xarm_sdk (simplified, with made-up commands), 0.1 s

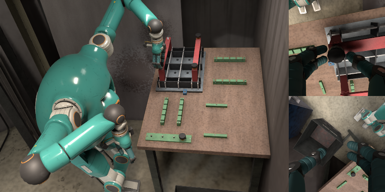R 310 -322 259, 0 0 -100, -68 73 0, 39, tips 0 -29 146, 12 27 147, -12 27 147. L 329 334 174, 1 0 -100, 22 98 0, 36, tips 0 27 145, 12 -26 146, -12 -26 147. Base. Camera 652 -992 1267, -23 68 -69, 97 18 -14
right.set_servo_cartesian([309.6, -321.9, 258.8, -179.8, 0.0, -137.2])
right.set_gripper_position(263)
right.move_thumb(0.0, -28.8, 145.6)
right.move_index(11.5, 27.4, 146.7)
right.move_middle(-11.5, 27.4, 146.7)
left.set_servo_cartesian([329.1, 333.9, 174.1, 179.9, 0.5, 167.3])
left.set_gripper_position(242)
left.move_thumb(0.0, 27.1, 145.3)
left.move_index(11.5, -26.0, 146.5)
left.move_middle(-11.5, -25.8, 146.5)
base.move(0.0, 0.0, 0.0)

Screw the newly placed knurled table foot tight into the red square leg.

right.set_servo_cartesian([309.8, -321.9, 258.8, -179.8, 0.0, -137.2])
right.set_gripper_position(266)
right.move_thumb(0.0, -29.2, 145.8)
right.move_index(11.5, 27.7, 146.8)
right.move_middle(-11.5, 27.7, 146.8)
left.set_servo_cartesian([327.8, 334.9, 173.8, 179.9, 0.5, 194.8])
left.set_gripper_position(243)
left.move_thumb(0.0, 26.9, 145.3)
left.move_index(11.5, -25.6, 146.4)
left.move_middle(-11.5, -25.9, 146.5)
base.move(0.0, 0.2, 0.0)
